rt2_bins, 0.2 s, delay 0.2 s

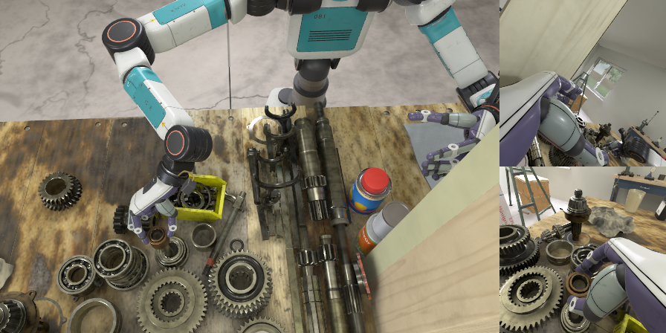R 606 -448 159, 52 7 -85, 14 -99 0, 36, tips 14 20 122, 24 70 123, 7 72 123, -8 29 64, -17 31 57. L 531 64 384, -10 -99 -10, -96 12 -25, 93, tips 15 10 122, 21 -103 119, 4 -105 123, -13 -106 119, -28 -102 98. Camera 879 -260 937, -48 3 -88, 5 100 0

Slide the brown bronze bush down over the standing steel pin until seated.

0 128 128 107 128 128 128 198 128 128 128 128 128 128 128 128 128 128 128 128 128 128 128 128 128 128 128 128 128 0 128 128 128 128 128 128 128 128 128 128 128 128 128 128 128
